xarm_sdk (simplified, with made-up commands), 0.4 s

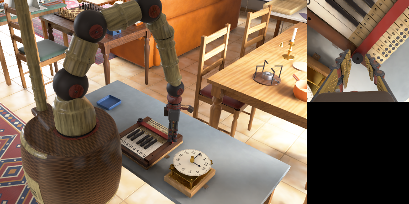R 499 -76 85, 0 0 -100, 65 76 0, 35. Base. Camera -385 -969 1095, 54 64 -54, 77 -64 2
arm.set_servo_cartesian([498.7, -75.9, 84.6, -179.8, -0.1, 139.4])
arm.set_gripper_position(224)
base.move(0.0, 0.0, 0.0)

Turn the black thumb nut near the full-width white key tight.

arm.set_servo_cartesian([498.7, -76.5, 84.6, -179.7, -0.2, 122.2])
arm.set_gripper_position(0)
base.move(0.1, 0.0, 0.0)
